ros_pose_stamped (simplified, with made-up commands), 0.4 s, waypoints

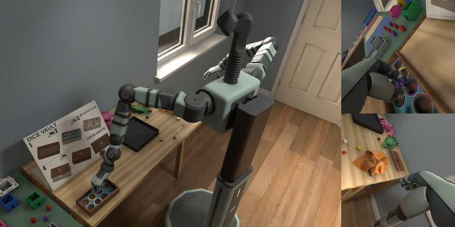R 438 -407 213, 0 2 -100, 73 68 2, 81, tips 13 -10 103, 18 89 104, 3 90 105, -11 90 102. L 269 599 45, 1 1 -100, 17 -99 0, 8, tips 12 -29 104, 20 -46 105, 5 -51 106, -8 -36 49. Base. Camera -529 970 1194, 55 -57 -62, -67 -73 8
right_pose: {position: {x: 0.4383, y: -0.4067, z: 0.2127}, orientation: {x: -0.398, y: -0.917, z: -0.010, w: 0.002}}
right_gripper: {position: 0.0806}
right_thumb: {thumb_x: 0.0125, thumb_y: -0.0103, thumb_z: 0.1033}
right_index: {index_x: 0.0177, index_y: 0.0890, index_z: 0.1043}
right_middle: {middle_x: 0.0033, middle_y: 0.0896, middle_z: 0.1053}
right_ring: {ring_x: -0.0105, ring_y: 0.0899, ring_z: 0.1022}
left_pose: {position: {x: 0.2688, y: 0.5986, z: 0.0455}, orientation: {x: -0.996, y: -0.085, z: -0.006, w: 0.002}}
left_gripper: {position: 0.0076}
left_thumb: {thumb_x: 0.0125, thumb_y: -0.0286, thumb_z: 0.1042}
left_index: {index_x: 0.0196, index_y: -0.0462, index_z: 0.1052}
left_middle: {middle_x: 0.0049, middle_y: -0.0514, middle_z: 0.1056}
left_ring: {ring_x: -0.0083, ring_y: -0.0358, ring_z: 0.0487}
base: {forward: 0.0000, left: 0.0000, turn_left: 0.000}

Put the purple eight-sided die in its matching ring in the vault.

right_pose: {position: {x: 0.4383, y: -0.4065, z: 0.2127}, orientation: {x: -0.398, y: -0.917, z: -0.011, w: 0.002}}
left_pose: {position: {x: 0.2742, y: 0.5985, z: 0.0376}, orientation: {x: -0.997, y: -0.081, z: -0.005, w: 0.002}}
left_gripper: {position: 0.0000}
left_thumb: {thumb_x: 0.0121, thumb_y: -0.0355, thumb_z: 0.1023}
left_index: {index_x: 0.0198, index_y: -0.0447, index_z: 0.1046}
left_middle: {middle_x: 0.0047, middle_y: -0.0471, middle_z: 0.1041}
left_ring: {ring_x: -0.0083, ring_y: -0.0359, ring_z: 0.0486}
base: {forward: 0.0000, left: -0.0002, turn_left: 0.000}
